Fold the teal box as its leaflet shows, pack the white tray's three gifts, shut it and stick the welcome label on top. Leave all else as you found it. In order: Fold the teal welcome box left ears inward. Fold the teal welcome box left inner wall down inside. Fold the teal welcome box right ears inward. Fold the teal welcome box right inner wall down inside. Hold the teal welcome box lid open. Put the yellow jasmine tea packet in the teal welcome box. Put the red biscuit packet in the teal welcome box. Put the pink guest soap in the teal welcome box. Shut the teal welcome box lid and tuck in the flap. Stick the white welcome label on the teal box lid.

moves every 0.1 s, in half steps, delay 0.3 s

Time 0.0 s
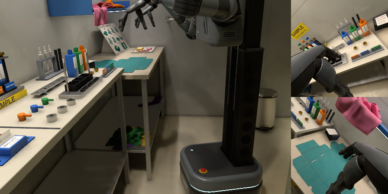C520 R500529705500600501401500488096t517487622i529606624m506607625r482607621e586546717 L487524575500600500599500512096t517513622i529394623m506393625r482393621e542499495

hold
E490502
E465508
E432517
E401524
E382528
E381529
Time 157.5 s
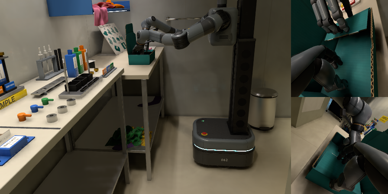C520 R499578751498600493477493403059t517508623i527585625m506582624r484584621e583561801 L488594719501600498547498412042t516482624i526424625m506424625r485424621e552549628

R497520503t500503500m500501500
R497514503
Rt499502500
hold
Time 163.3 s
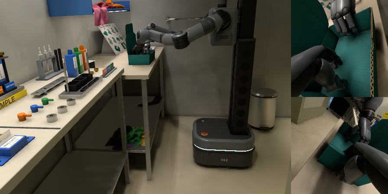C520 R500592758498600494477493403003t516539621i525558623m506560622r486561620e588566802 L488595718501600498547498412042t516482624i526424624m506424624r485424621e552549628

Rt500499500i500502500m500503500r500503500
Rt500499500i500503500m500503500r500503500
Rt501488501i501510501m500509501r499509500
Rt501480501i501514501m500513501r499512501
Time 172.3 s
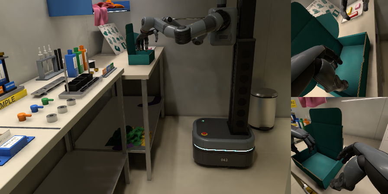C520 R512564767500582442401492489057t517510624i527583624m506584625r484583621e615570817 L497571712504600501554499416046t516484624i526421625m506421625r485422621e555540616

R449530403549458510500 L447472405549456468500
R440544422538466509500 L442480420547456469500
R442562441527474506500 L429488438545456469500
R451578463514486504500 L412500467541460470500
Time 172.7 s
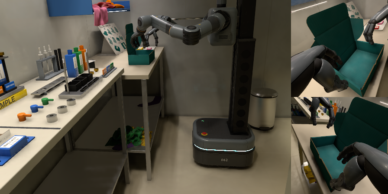C520 R510570746507598479411497454057t517510624i527583624m506584625r484583621e596563813 L491563694519592534576508436046t516484624i526422625m506421625r485422621e565540603

R463582482 L395510493538464474500e462522545
R479576494 L389514514528474483500e440516569
R489560499 L391512526514484491500e431502587
R497544497 L418512540505492496500e440494582
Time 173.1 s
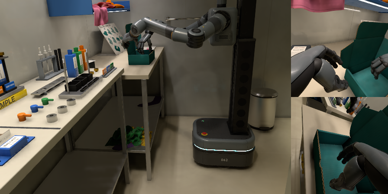C520 R498582734505600504422506437057t517510624i527583624m506584625r484583621e581559801 L475559681521570569594505467046t516484624i526422625m506421625r485422621e568544602

R500532500 L449512552500498500500e456492568
R503534503 L483514553e482502535
R501536504i500501501m500503502 L507514550497500505500e503512503
Rm500504502 L525514528500500506500e519518475
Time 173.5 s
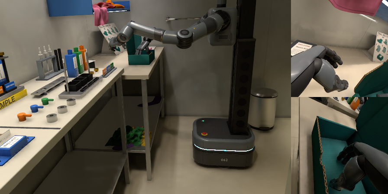C520 R494593732503600503422504437055t517510624i527583624m506581623r484583621e582563799 L453561686517556581598499480046t516484624i526422625m506421625r485422621e555546619

Ri500502501m500505502 L533508504500500508500
Ri500503501m500506502 L538506494500500508500
Rm500507502 L539504496502500508500
L538500501502500508500t501501500
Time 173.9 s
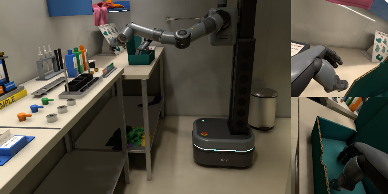C520 R494593732501600501422502437055t517510623i527582624m506580623r484583621e583563799 L454563695515557581598502480046t516484624i526422625m506421625r485422621e554547621

Ri500504501m500508502 L538496507502500506500
Rm500509503 L534490515
L528486523t501504500
Ri500505500m500510502 L520482531501502496500
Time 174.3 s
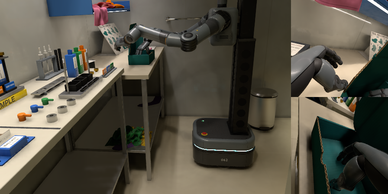C520 R494593732501600501422501437054t517510623i527582625m506581624r484583621e583564799 L464563695511557581598509481044t516483624i526422625m506421625r485422621e562550612

L513480536500502492500t502505500
Ri501506500m500511502 L502478539499500490500
L494482540497500490500t503504501
Rm500512502 L490488535498500492500
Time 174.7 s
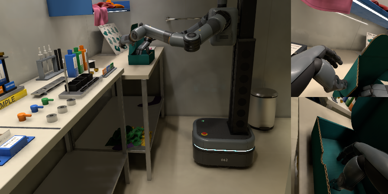C520 R494593732500600501422501437055t517510624i527582625m506581624r484583621e583564799 L471559699510557581598510480044t516483623i526422625m506421625r485422621e565550608

Rt500499500i501506500 L487494525500500494500
Rm500512503 L488500514t502499500
Rm500512503 Lt502498500
Ri501506500m500513503 Lt502497500
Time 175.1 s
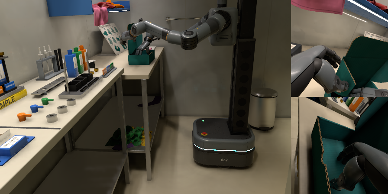C520 R494593732500600501422501437055t517511623i527582625m506582624r484583621e583564799 L472554706514558581598504480049t517487624i526422625m506421625r485422621e561547611

hold
Rm500514503 Lt501498500i500503500m500502500r500502500
Rt500498500 L492504507499498498500t500495500i499506500m500506500r500505500
L492504515499496498500i499506500
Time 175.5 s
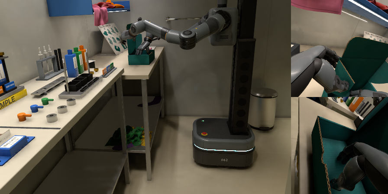C520 R494593732500600502422501437055t517510623i527583625m506582624r484583621e583564799 L471554708515557581598503480048t517487624i526422625m506421625r485422621e559547613

Rm500515503 L493504519t500495500i499507500m500506500r500505500
L491504519t501500500i499507500m500506500r500505500
L490506516t501501500i499507500m500506500r500505500
Rm500516503 L491506511i500502500m500506500r500505500
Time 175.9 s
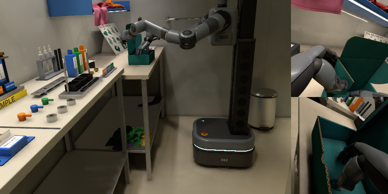C520 R494593732500600502422501437057t517510623i527584625m506582624r484583621e583564799 L471554709514557581598502481040t516484624i526427625m506426625r485426621e559547614

Lm500506500r500505500
Rm500517503 Lm500506500r500505500
Lm500503500r500505500
Ri500503501 L492508500499500498500t502484497i499510497m500503498r501507500
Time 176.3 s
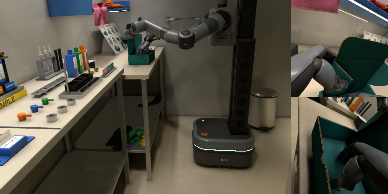C520 R494593732500600502422501437057t517509623i527584625m506582624r484583621e583564799 L471553712514557581598503481034t516484624i525434625m506433625r485432621e558547615

Rt499500500m500518503 L490508501t503468492i498519494m500507496
L490506501t505456484i498524490m500512494r500506498
Rt500501500i500502500m500518503 Lt504469488m500509496r501508497
Ri500501500 L489504497t502485495i499517494m500508498r500504499
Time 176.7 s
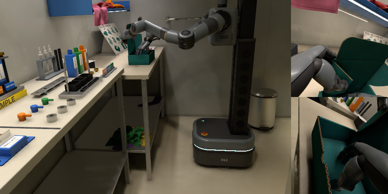C520 R494593732500600502422501437058t517509623i527585625m506582624r484583621e583564799 L471553712514557581598502481030t516483624i525435625m506437625r486437621e558547616

L489504499499500498500t501488496i499516494r500502500
Ri500500499m500518503 L489506499t501486495i499517494m500508498
Lt502482494i499517493m500509497r500502499
Rm500519503 L489506499501500497500
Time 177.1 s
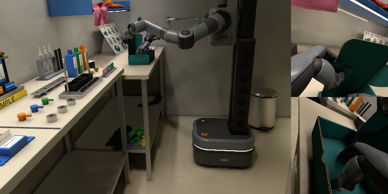C520 R494593733500600502422501437058t516510623i527586625m506583624r484583621e584564799 L471553713514557581598502481002t517462620i524445622m506443622r487443620e557547616

Ri500499500 Lt502480493i499518493m500509497
Ri500498500 L492508500499500498500
Rm500520502
Lt502477490i499518491m500510495
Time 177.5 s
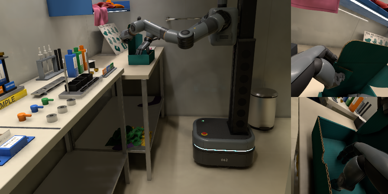C520 R494593732500600502422501437058t517510623i527585624m506583624r484583621e584564799 L470553713515557581598501481002t517465621i524447623m506446623r487445620e557547616

Rt500499500i500501500m500522502r500502500 Lt503471487i498521489m500511494
R499524503t500493500i501507500m500528500r499507500 L494508500t504468484i498523488m500513493r500502500
R499506503m500530500 L494506500
R501476504m500528499 L496504499t505466483i498525487m500515492
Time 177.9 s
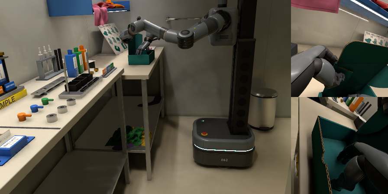C520 R494593732500600502422501437057t517510623i527584624m506583624r484583621e583564799 L470553713515557581598501481001t516465622i524448624m506447624r487445620e557547617

R509444508 L500502500r500502499
R524416518501502497500m500491500
R542414527500502500500m500482501 L504500499
R547426538501508502500m500481501
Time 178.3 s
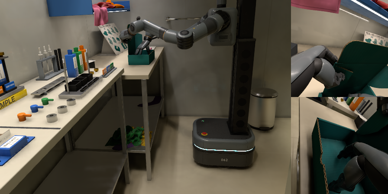C520 R495590733503600503422504438081t517503624i528590624m506611624r484590621e583563799 L469553713515557581598501482001t516465622i524448624m506447624r487446620e557547616

R547440544505514503500m500489500 Lt504470487i498521489m500513493r500501500
R541460565507520502500 Lt502477491i499517492m500511494r500500501
R537480591509524501500 Lm500512494
R533492611509524501500m500499500 Lr500501500
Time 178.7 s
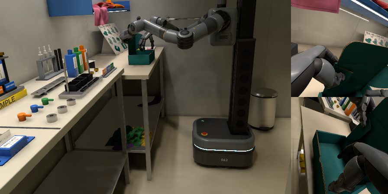C520 R503573739502600503419504441073t516503623i528590624m506594625r484590621e585558806 L470553712515557581598500482001t516465622i524449624m506448624r487446620e557547616

R530494625509522503500 Lr500503499
R520498630509520503500
R504502629507518502500
R485506626507518502500
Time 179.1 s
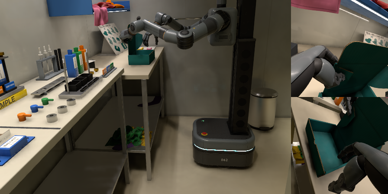C520 R511568760501600509410504456072t516503623i528591624m506591625r484590621e595556817 L470553712515557581598500481001t516466622i524449624m506448624r487446620e557547616

R468508625507518502500
R460510626507516502500
R457512624507516502500 Lm500512493
R457512624508516504500
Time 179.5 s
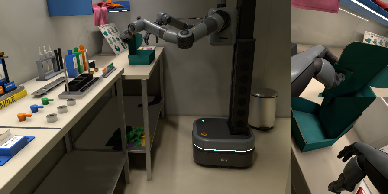C520 R511568788500599514405504469071t516503623i528591624m506591625r484590621e609553825 L470553713515557581598500481001t516466622i524449624m506448624r487447620e557547616

R455510625508516504500
R455510625508518504500
R455510623508516504500
R455512623508516504500 Lt502476491i499516493m500513492
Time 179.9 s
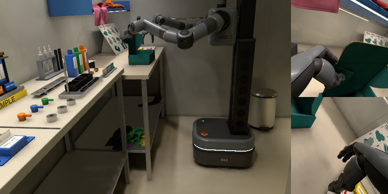C520 R502570816500598518402504481071t516503623i528591624m506591625r484590621e610550827 L470553713515557581598500481001t516466622i524449624m506448624r487447620e557547616

R455512623508516504500
R454512621508516504500
R454512615508516504500
R462510594508512504500
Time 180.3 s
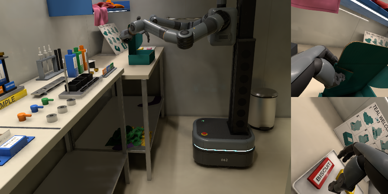C520 R492572843501597522400503493071t516503623i528591624m506591625r484590621e603547825 L470553713515557581598501481001t516466622i524449625m506448624r487447620e557547616

R473506567507508502500
R484502536505506503500 Lt503472489i499518491m500514491
Lt503472488m500514490
hold
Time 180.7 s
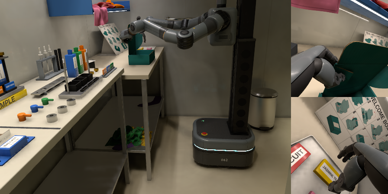C520 R484574867502597526400501504071t516503623i528591624m506591625r484590621e589541819 L470553713515557581598500481001t516467623i524449625m506449624r487447620e557547616

Lm500515490
Lt502476491i499515492m500513491r500501500
Li499515493
Lm500514491
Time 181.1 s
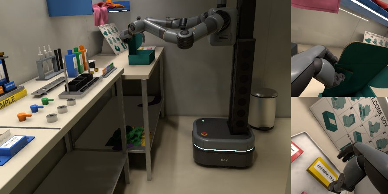C520 R483574870501596527400500506071t516503623i528591624m506591625r484590621e585538816 L470553713515557581598500481001t516466623i524449625m506449624r487447620e557547616

R504498499
hold
Lt502474490i499516492r500502499
Lt502476491i499515493
hold
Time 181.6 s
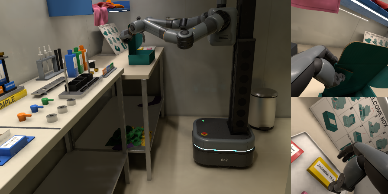C520 R484574870501596528400500506071t516503623i528591624m506591625r484590621e585539816 L470553713515557581598500481001t516467623i524449625m506449624r487447620e557547616

R499502498 Lt503470488i498518491m500516490
R498516501500504500500 Lt504467485i498520489m500517488r500502499
R496536501500506500500 Lt503468486i498519490
R496558501499508498500 Lt503473488i499517491m500516489
R498568501500510500500 Lt502477491i499514493m500514490r500501500
R498564501
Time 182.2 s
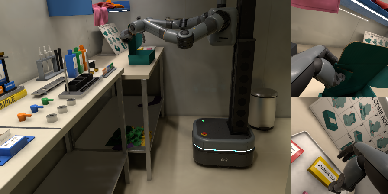C520 R483576870502596528400500507071t516503623i528591624m506591625r484590621e586539816 L470553713515557581598500481001t516466623i524449624m506449623r487447620e557547616

R500552500 Lt503473489i499517492m500516489
R500534500 Lt503469486i498519490m500517488r500503499
R500518500 Lt502476491i499515493m500515490r500502499
R503520501 Lt502477491
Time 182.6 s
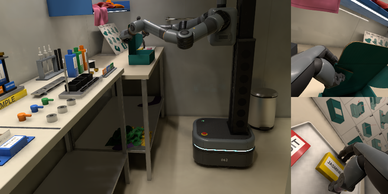C520 R483589870503596527401500512071t516503623i528591624m506591625r484590621e584544813 L470553713515557581598500481001t516467623i524449624m506449623r487447620e557547616

Lr500501500
R503518501i500501501 L497502503
hold
Rt500504500i500495500m500497500r500497500
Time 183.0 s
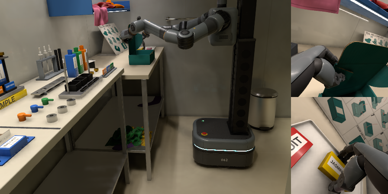C520 R482591870501596528401497512071t516503623i528590624m506590625r484590621e584545812 L470553712515557581598501481001t516467623i524449624m506449623r487448620e557547616

Rt500509500i499490500m500491500r501491500
Rt500512500i499489500m500488500r501488500
Rt501512500i499487500m500489500r501489500
Rt501503500i500496500m500500499r500496500
Rt501506500i500494500m500501499
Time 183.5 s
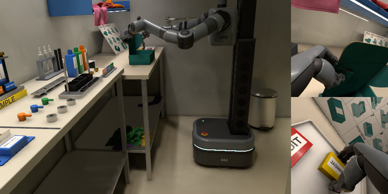C520 R482591870500596528401497512066t516505623i527588625m506587625r484587621e584545813 L470553712515557581598501481001t516467623i524449624m506449623r487448621e557547616

Rt501511499i499492500m500499499r500498500
Rt501511499
Rt501512499i499489500m500495500
Rm500494500r500497499
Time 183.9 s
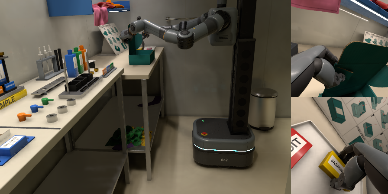C520 R482591870500596528401497512055t516512624i527586625m506582624r485579621e584545812 L470553712515557581598501481001t516467623i524449624m506449623r487448621e557547616

Ri499489499m500493499
Rt500511499m500493499
Lt502477492i499514494m500514491r500502499
R507518502
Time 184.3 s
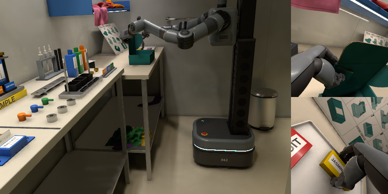C520 R482591869500596528401497512051t517515623i527584625m506582625r485579621e584545812 L470553712515557581598501481001t516467623i524449624m506449623r487448621e557547616

R507514502
R507500502
R505480503
R502448499 Lt502475490i499515493m500514490
R503424489t500513498i500494500 Lt503471487i499517491m500516489
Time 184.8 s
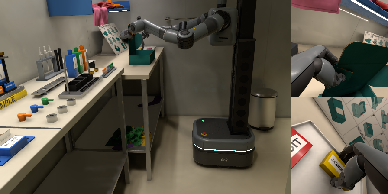C520 R482591869501596528401498512050t517515624i527582624m506581625r485579621e584545812 L470553712515557581598501481001t516467623i524449625m506449623r487448620e557547616

R513428462e539496536 Lt504467485i498519490r500502499
R525446438499500498500 Lt503469487i498518491
R535470411 Lt502475491i499515493m500515490r500501500
R539482391 Lt503472488i499517492m500516489r500502499
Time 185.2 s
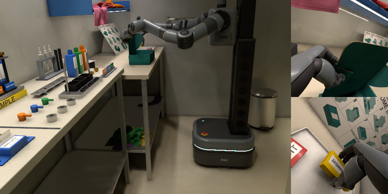C520 R483579868503596527401499512050t517514624i527581625m506580625r485578621e586543815 L470553713515557581598500481001t516467623i524449624m506449623r487448620e557547616

R542488380 Lt504468485i498519490m500517488
R542488380499498498500 Lt504466484i498520489r500503499
R542490380
R543490377
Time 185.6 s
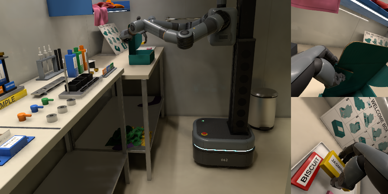C520 R491573847503596528401499512050t516514623i527581625m506580625r485578621e599547823 L470553713515557581598500481001t516467623i524449624m506449623r487448620e557547616

R542490380 Li498520490
R542490380e503510497
R542490378
R540490381
